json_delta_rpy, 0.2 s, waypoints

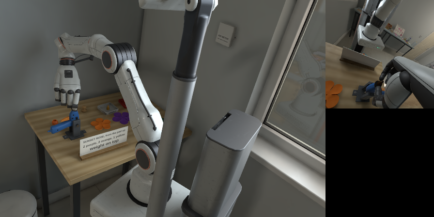R 582 -84 157, -1 0 -100, -80 61 0, 10, tips 25 44 155, 25 89 157, 9 62 105, -14 57 94, -30 55 84. Base. Camera -293 641 859, 42 -75 -50, -81 -56 16

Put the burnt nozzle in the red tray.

{"arm": {"position": {"x": -0.2, "y": 1.5, "z": 0.2}, "rotation": {"roll": 0.2, "pitch": -0.2, "yaw": 1.3}, "grip": 0.01, "thumb": {"thumb_x": -0.9, "thumb_y": 6.6, "thumb_z": 0.0}, "index": {"index_x": 0.8, "index_y": -8.5, "index_z": 0.2}, "middle": {"middle_x": 0.0, "middle_y": 0.2, "middle_z": 0.9}, "ring": {"ring_x": -0.1, "ring_y": 0.3, "ring_z": -0.1}, "little": {"little_x": 0.4, "little_y": -0.1, "little_z": 0.0}}, "base": {"forward": 0.2, "left": -0.6, "turn_left": 0.0}}
